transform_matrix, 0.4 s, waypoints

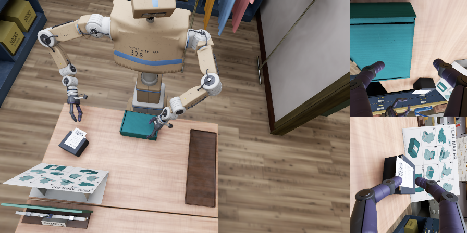R 415 -394 129, 89 30 -35, 41 -17 89, 21, tips 0 -19 146, 0 19 146. L 439 47 140, 10 -45 -89, 99 0 11, 84, tips 0 51 146, 0 -50 147. Base. Camera 887 84 1303, -43 9 -90, -6 99 13
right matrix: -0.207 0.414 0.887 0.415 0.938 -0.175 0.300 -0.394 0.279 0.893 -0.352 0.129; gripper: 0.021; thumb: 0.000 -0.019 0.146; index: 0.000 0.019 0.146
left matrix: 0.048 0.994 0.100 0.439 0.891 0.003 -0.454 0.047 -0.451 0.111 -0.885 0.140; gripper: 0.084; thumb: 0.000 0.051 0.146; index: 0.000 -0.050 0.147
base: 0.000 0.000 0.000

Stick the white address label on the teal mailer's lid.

right matrix: -0.237 0.267 0.934 0.433 0.956 -0.109 0.273 -0.390 0.175 0.958 -0.229 0.084; gripper: 0.013; thumb: 0.000 -0.015 0.144; index: 0.000 0.010 0.144
left matrix: 0.047 0.994 0.100 0.439 0.891 0.003 -0.454 0.047 -0.451 0.111 -0.886 0.140
